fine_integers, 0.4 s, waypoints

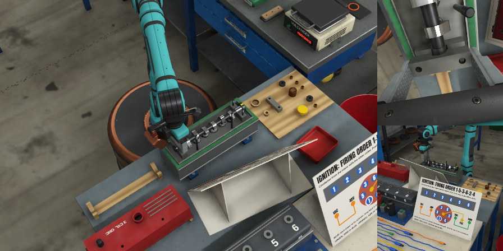R 506 -220 161, 0 1 -100, 100 -5 0, 79. Camera 1324 -681 1553, -49 31 -81, 61 79 -7
50558,-22005,16138,-22753,-21584,-53,7897

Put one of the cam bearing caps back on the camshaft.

50558,-22057,15078,-22767,-21596,-38,6944
